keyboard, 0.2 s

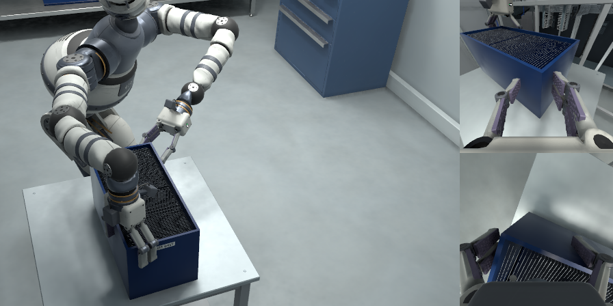R -170 947 872, 3 100 -8, -74 8 67, 120. L -152 937 1217, -42 37 -83, -89 1 45, 59. Camera 1733, 4 60 80, 100 -6 0

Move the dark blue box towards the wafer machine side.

L> a1 s2 e3 x10
